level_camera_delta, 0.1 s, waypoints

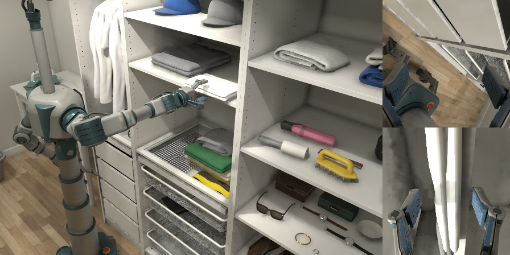R 58 615 1394, 68 5 73, -4 100 -3, 69. L -644 1453 1848, 66 73 18, 75 -66 -5, 96. Base. Camera 2133, 0 50 87, 100 0 0

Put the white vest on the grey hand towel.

R500500500500500500459 L499500499 B500500500
